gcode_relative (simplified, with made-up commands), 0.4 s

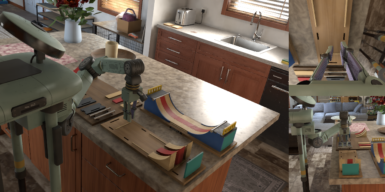R 479 -205 119, 1 -1 -100, -100 10 -1, 21. Base. Camera -447 -928 837, 73 51 -46, 62 -78 10

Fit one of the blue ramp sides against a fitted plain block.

G91 G1 X20.6 Y91.0 Z2.8
